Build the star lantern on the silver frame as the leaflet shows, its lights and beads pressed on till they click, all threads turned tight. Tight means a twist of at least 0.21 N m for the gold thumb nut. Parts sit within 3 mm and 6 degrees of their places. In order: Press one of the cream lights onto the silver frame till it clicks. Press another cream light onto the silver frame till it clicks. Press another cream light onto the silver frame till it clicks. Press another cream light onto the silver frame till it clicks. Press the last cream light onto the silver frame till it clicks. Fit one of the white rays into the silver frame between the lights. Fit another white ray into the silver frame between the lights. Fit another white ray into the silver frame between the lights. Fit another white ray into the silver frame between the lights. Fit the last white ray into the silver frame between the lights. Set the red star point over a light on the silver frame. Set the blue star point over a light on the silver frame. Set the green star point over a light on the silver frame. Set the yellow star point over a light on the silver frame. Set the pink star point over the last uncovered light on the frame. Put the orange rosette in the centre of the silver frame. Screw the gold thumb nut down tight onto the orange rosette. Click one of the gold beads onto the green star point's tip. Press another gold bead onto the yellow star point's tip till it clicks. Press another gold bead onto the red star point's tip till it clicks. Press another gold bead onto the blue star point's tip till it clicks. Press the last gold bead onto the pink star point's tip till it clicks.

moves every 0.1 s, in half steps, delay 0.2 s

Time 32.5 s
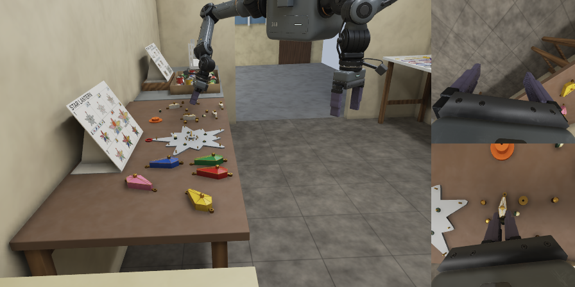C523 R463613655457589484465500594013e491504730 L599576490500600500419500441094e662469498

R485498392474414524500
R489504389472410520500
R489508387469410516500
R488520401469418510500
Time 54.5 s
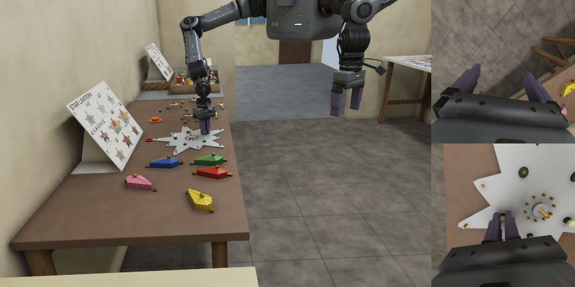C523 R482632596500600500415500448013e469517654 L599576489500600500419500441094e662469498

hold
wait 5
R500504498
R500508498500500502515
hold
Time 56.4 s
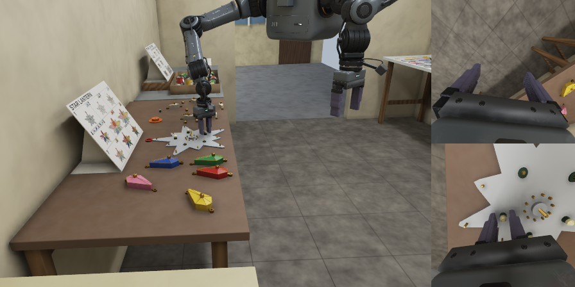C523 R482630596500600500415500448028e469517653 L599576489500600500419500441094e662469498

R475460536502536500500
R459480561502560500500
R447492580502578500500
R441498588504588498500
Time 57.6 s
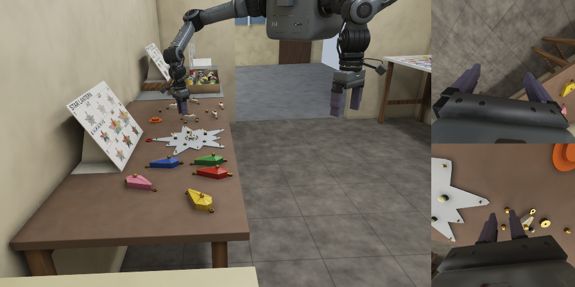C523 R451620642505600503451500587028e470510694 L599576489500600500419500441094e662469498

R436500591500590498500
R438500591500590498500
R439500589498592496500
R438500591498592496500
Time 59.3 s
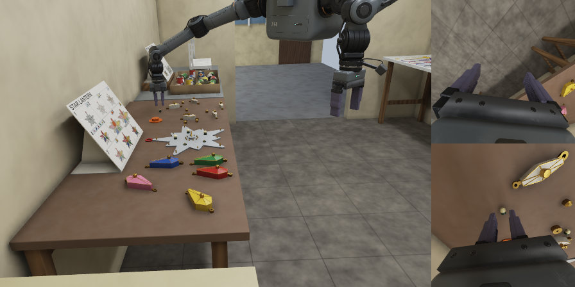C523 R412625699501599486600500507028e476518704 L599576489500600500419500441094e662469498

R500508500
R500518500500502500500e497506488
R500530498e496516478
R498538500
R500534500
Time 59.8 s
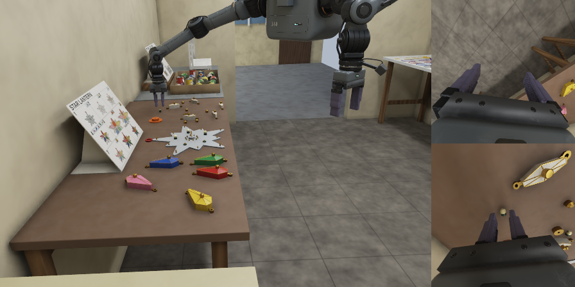C523 R412628699501599486600500506028e475520701 L599576489500600500419500441094e662469498

R500522500
R498510502
hold
hold
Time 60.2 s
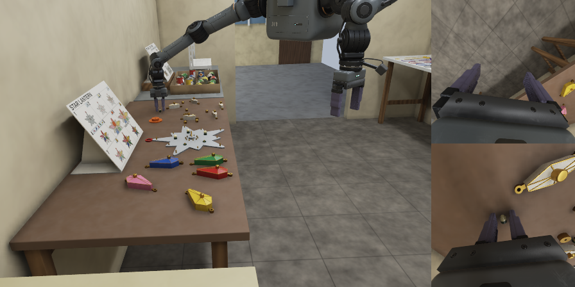C523 R412634699501599486600500506028e475525695 L599576489500600500419500441094e662469498

R500500500500500500472
R500500500
hold
hold
hold
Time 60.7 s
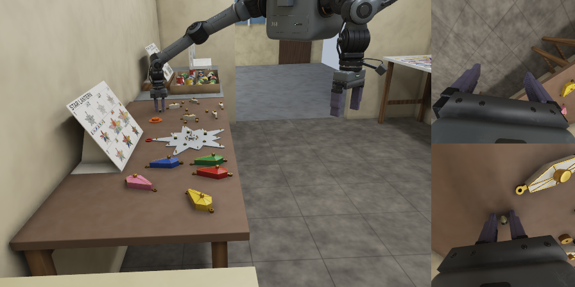C523 R412634699501599486600500506028e475525695 L599576489500600500419500441094e662469498

hold
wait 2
R500486500
R500470500
R502446496502494500500
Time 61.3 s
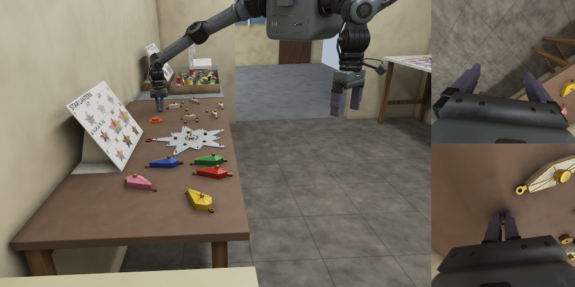C523 R412634699501599486600500506013e475525695 L599576489500600500419500441094e662469498

R509428483506484500500
R521432464512462503500
R533450440520440504500
R542474421523426508500
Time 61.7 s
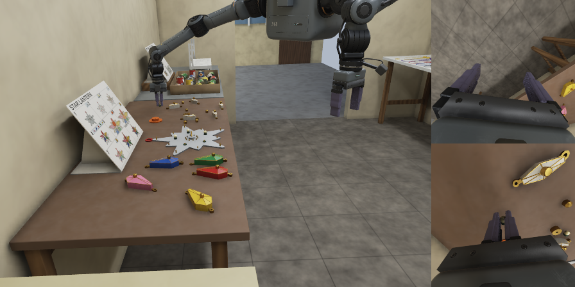C523 R413621697501599490599501515013e477512709 L599576490500600500419500441094e662469498

R545492413525416514500
R547500414525412518500
R545500411520412522500
R545500413514414525500e503492508
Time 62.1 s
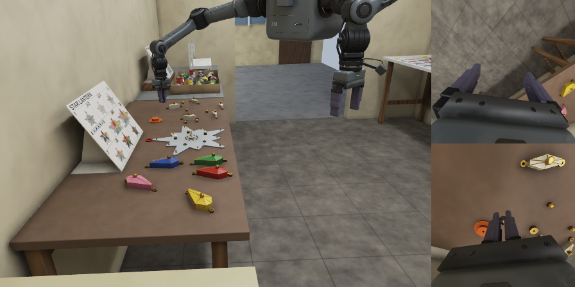C523 R421616682495600505579501562013e478508712 L599576489500600500419500441094e662469498

R545500413510412529500
R545500413506412531500
R547502412500412530500
R547502412494412530500
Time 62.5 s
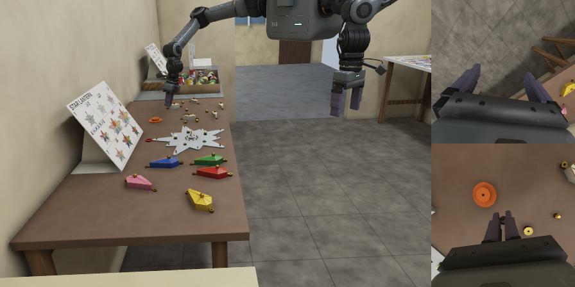C523 R432616660467594504513500599013e479507715 L599576489500600500419500441094e662469498

R547500414488412529500
R545500413484412527500
R543500413480412524500
R543500413474410520500e500508498
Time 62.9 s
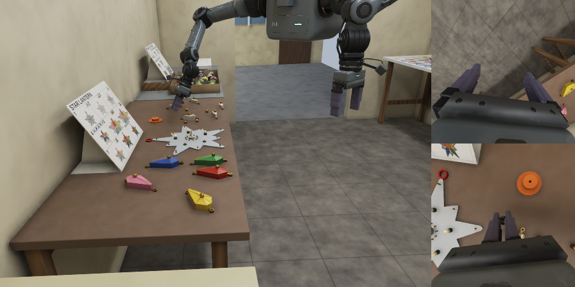C523 R442616643455586477455500589013e482507719 L599576489500600500419500441094e662469498

R543500415471412516500e489512481
R541502417471416512500
R536510425473424508500
R526528448480444502500
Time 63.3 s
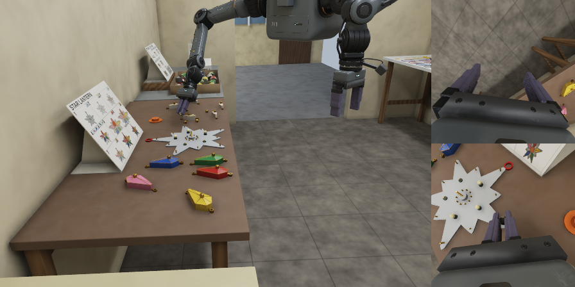C523 R452616623472572437409501542013e482510718 L599576490500600500419500441094e662469498

R516544471488466501500
R509548487494484500500
R502546496
R498534500
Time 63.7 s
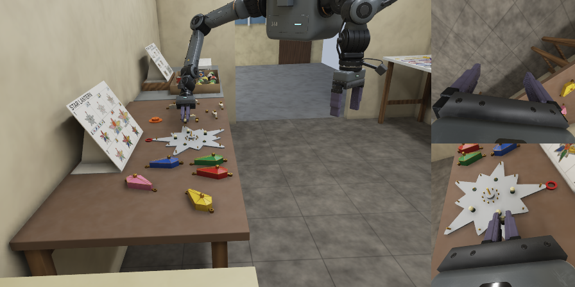C523 R459623611502560420400500498013e478519706 L599576489500600500419500441094e662469498

R498520502
R498510500
R500506500500500500515
hold
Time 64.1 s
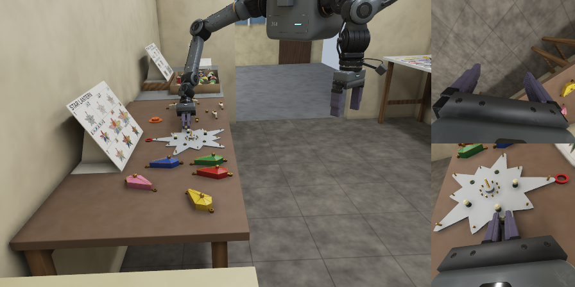C523 R458629611502560420400500497013e478523703 L599576489500600500419500441094e662469498

R500502502
hold
hold
hold
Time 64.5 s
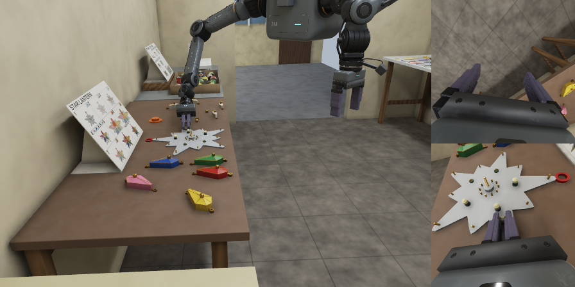C523 R458630611502560420400500497015e478523703 L599576489500600500419500441094e662469498

hold
hold
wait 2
R500498500504500500500
R500496500510500501500
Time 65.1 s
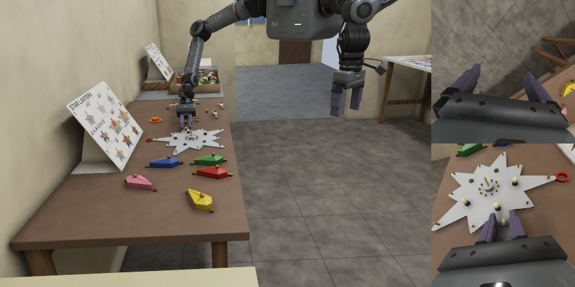C523 R458630611502560420400500497028e478524703 L599576489500600500419500441094e662469498

R500498502524500500500
R500502504538500501500
R500502502550500502500e473460468
R502504504558500501500
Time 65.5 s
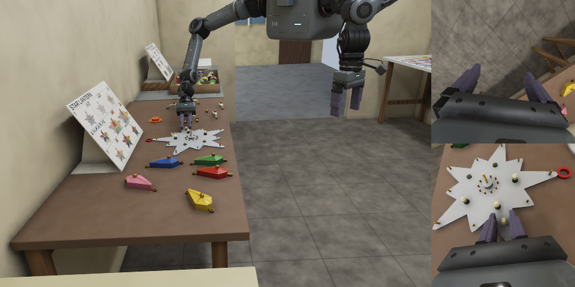C523 R459630611502570429400500497028e477520703 L599576490500600500419500441094e662469498

R498504504560500501500
R500506506560500501500
R500506506558500501500
R500504504554500502500
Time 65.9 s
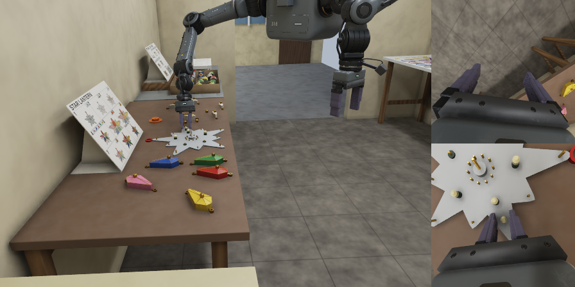C523 R458631613501595470400500498028e469513687 L599576490500600500419500441094e662469498

R500504504540500501500
R500506502524500500472
hold
hold
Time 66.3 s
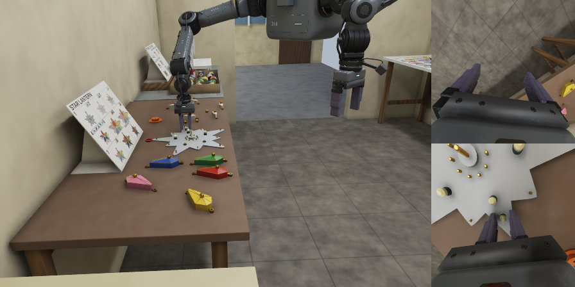C523 R458632614500600499400500498028e466512669 L599576489500600500419500441094e662469498

hold
hold
hold
hold
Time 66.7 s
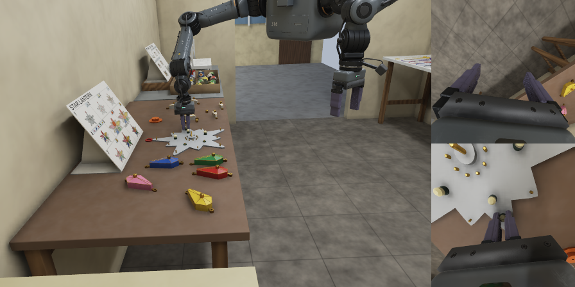C523 R458632614500600500400500498013e466513668 L599576490500600500419500441094e662469498

hold
R500488500
R502470500
R502450496
R507436487e492460503
R521446462
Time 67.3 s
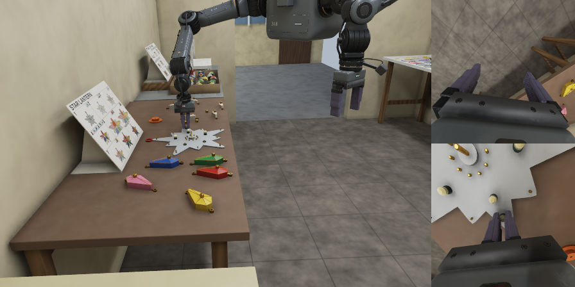C523 R458628614500600500400500498013e466509670 L599576489500600500419500441094e662469498

R537464437
R553484414
R560496401
R562500399
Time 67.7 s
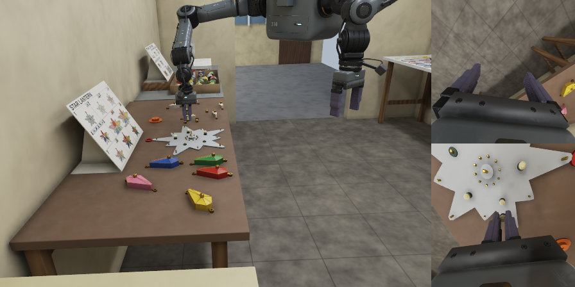C523 R465617603500600500400500498013e465506661 L599576490500600500419500441094e662469498

R560500401
R551508418
R537518437
R521532464
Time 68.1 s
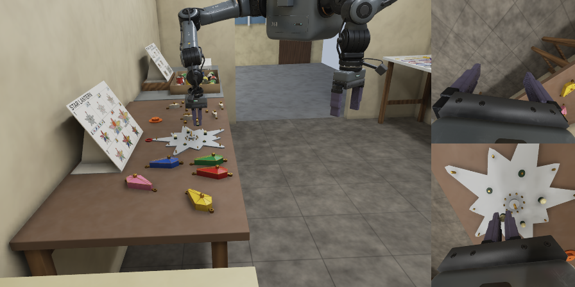C523 R476617583500600500400500498013e469509646 L599576489500600500419500441094e662469498

R509544487
R502540498
R500526500
R498512500
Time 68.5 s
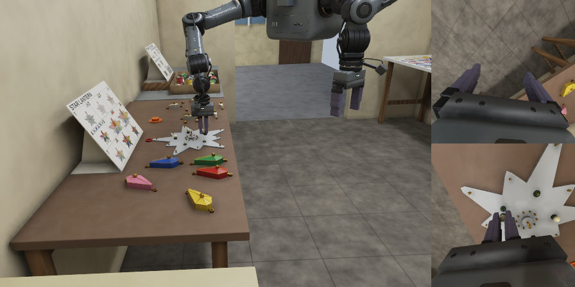C523 R482625574500600500400500498013e474515635 L599576490500600500419500441094e662469498

hold
hold
hold
hold
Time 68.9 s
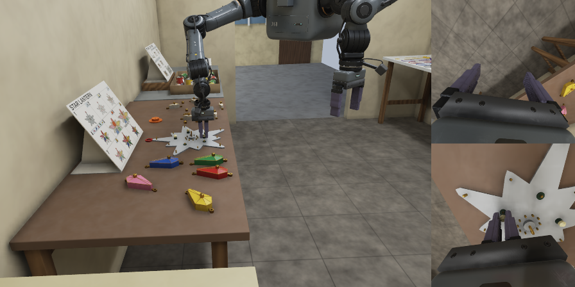C523 R482628574500600500400500498013e475516635 L599576489500600500419500441094e662469498

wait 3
R500502500
R500508500
R500514500
R500516498
R500514498
R500514500
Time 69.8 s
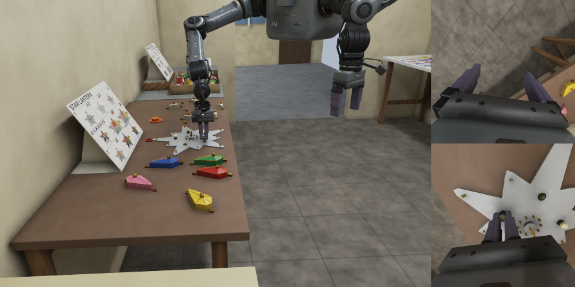C523 R482630574500600500400500498013e475517635 L599576489500600500419500441094e662469498

R500514500
R500512500
R500514500
hold
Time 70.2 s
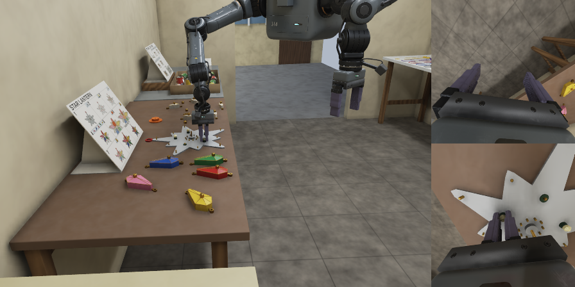C523 R482631574500600500400500497013e476519634 L599576490500600500419500441094e662469498

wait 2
R500508502
R500506502
R500500502
R500496500
R500492500
R500492500
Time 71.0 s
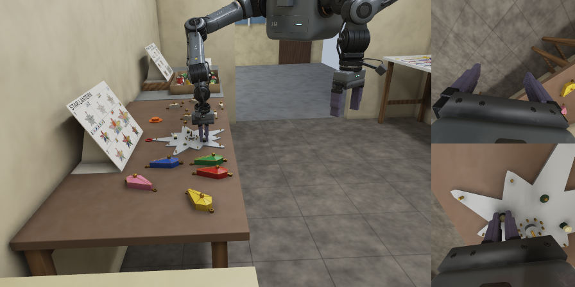C523 R482632574500600500400500498013e476519634 L599576489500600500419500441094e662469498

R500494500
hold
hold
hold
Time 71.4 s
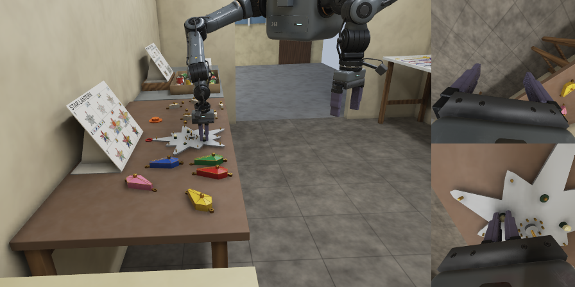C523 R482631574500600500400500498013e475518634 L599576490500600500419500441094e662469498

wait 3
R500504500
R500508500500500500515
R500506500
hold
hold
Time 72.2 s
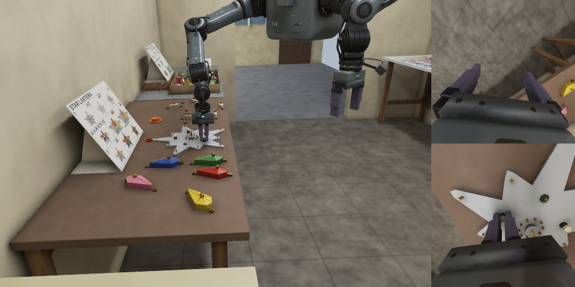C523 R482632574500600500400500498013e476519634 L599576489500600500419500441094e662469498

hold
hold
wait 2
R500486500
R500468502502502500494
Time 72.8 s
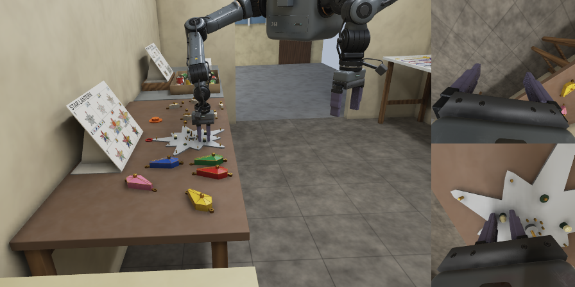C523 R482632574500600500400500498028e476519634 L599576489500600500419500441094e662469498

R497448510502508500500
R494436522500520500500
R488450549502546500500e471470556
R486472575504572498500
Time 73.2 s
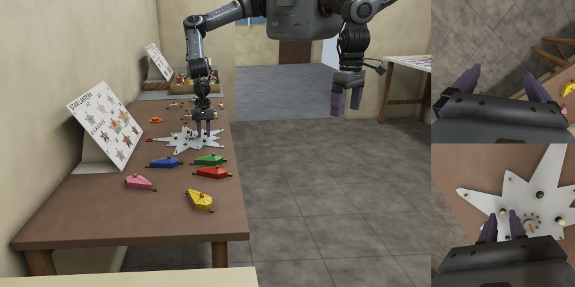C523 R482623576500600500400500503028e472513639 L599576489500600500419500441094e662469498

R484490593504588498500
R480498601504594498500
R480500603504596496500
R480500601502598494500
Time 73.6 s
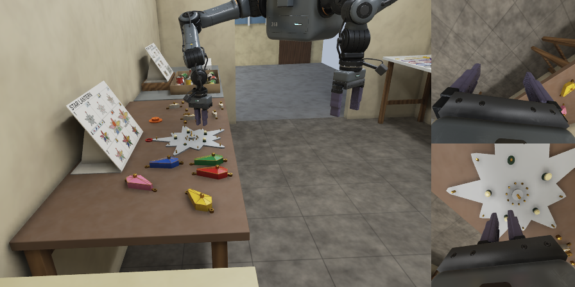C523 R479617590501600501413500548022e468512652 L599576489500600500419500441094e662469498

R480502603502598494500
R480502603502598496500e511494609
R480500603500598496500e517486608
R480500601500598496500
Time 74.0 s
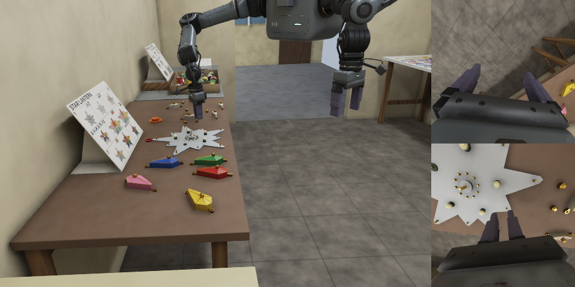C523 R474617616506600501479500598022e468513683 L599576489500600500419500441094e662469498

R480500603498598494500
R480500601498598496500
R480502601498598496500
R482502601496596496500
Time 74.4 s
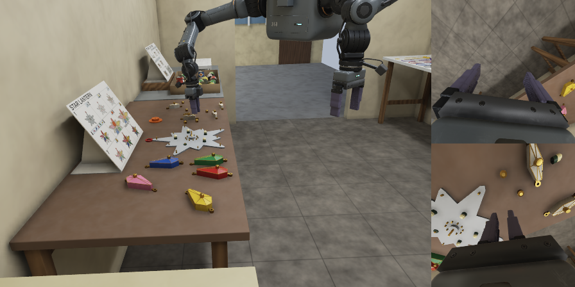C523 R470617636508600496544500590022e473511702 L599576489500600500419500441094e662469498

R480502603496596498500
R480504597496592500500
R484518577496574500500
R490534555498554500500
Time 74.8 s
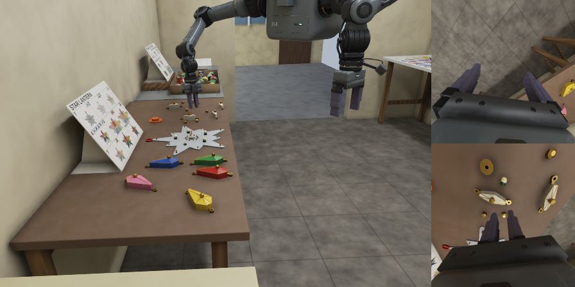C523 R465618659504599489594500535022e484505722 L599576490500600500419500441094e662469498

R496534528498528500500
R497526510500508500500
R500514502
R500504500500500500500
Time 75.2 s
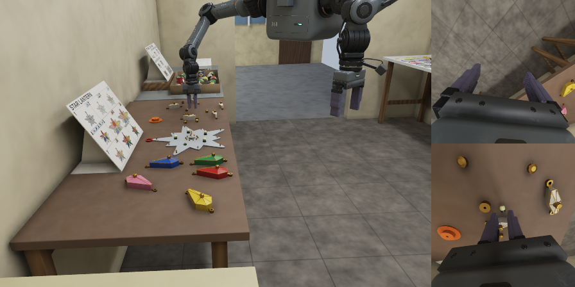C523 R463624672499599486600500493022e489503728 L599576490500600500419500441094e662469498

hold
hold
hold
hold
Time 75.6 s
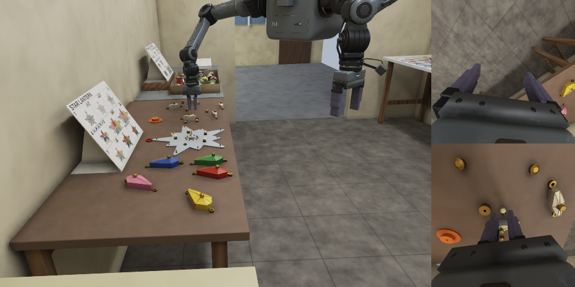C523 R463625672499599486600500493022e489504728 L599576490500600500419500441094e662469498

hold
R500508498
R500516496
R502528498
R500538500
R500534500
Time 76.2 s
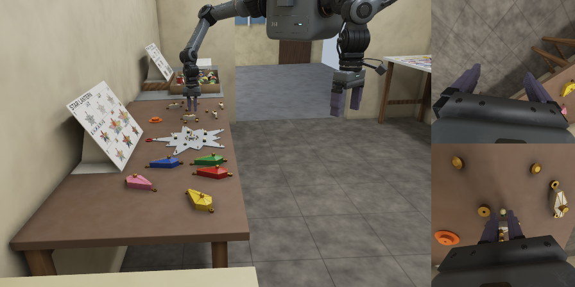C523 R463629671499599486600500493022e488505726 L599576489500600500419500441094e662469498

R500520498
R500508500
hold
R500500500
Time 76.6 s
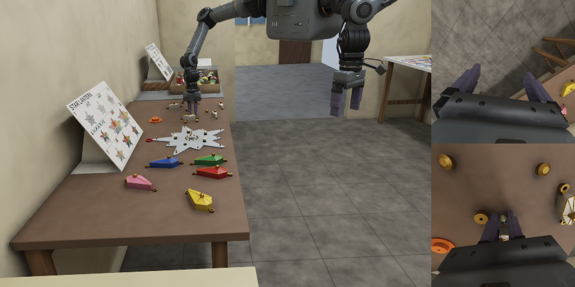C523 R463634671499599486600500493022e487508724 L599576489500600500419500441094e662469498

R500500500500500500478
hold
hold
hold
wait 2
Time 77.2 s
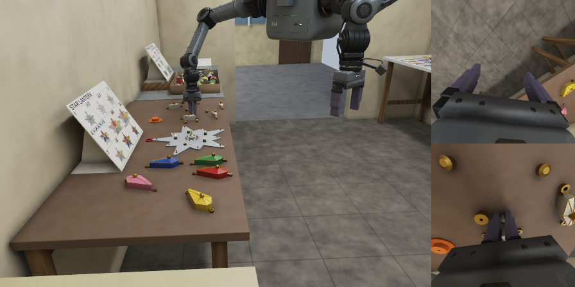C523 R463634671499599486600500493013e487508724 L599576489500600500419500441094e662469498

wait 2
R500488500
R500470500
R500444502
R498424498
R495424490504494500500
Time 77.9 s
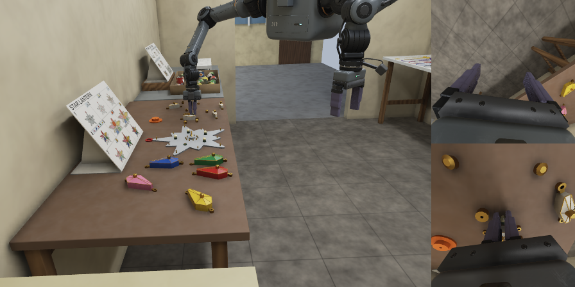C523 R463631671499599486600500493013e488507726 L599576489500600500419500441094e662469498

R492438473510484499500
R483464440520468500500e450518444
R471486411532452503500
R463494391539440509500
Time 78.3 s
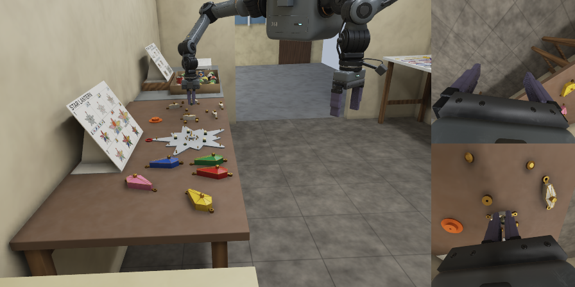C523 R461614667500600491600500501013e486503725 L599576490500600500419500441094e662469498

R463500383541436513500
R464502379539434517500e431514308
R464502379536434523500e449480293
R460498380534434529500e474466297
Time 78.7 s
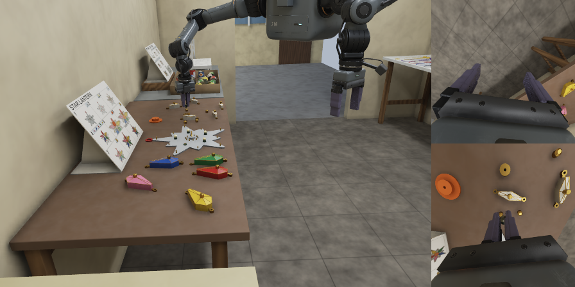C523 R455613647493599515592500540013e472511700 L599576489500600500419500441094e662469498

R459500382531434533500e503484314
R459500382525432536500e523502345
R462502381521432540500e530516382
R463508383515434541500e534528408
